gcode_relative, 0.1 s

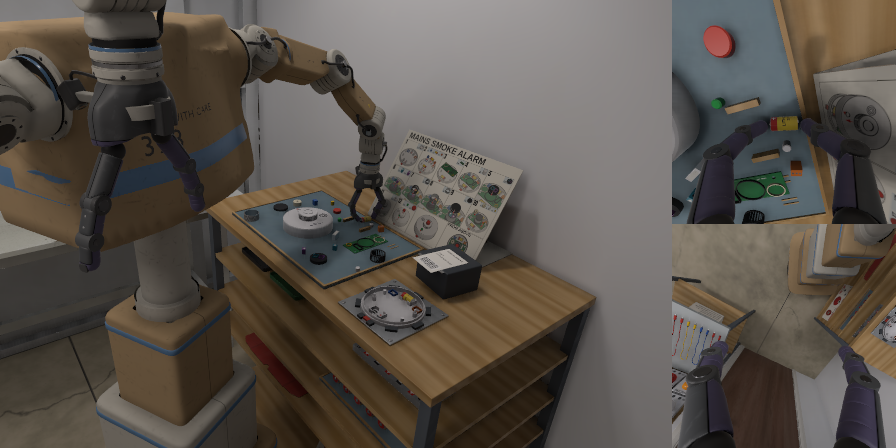R 291 -287 464, 0 0 -100, 0 100 0, 126, tips 0 -74 146, 0 74 147. L 150 698 29, 0 -1 -100, 65 76 0, 38, tips 0 28 146, 0 -27 146. Base. Camera 657 -624 707, -37 81 -45, 90 44 5

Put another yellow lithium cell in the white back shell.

T2 G91 G1 X-0.3 Y-0.3 Z-0.3 A0.0 B0.0 C0.0 S38.4
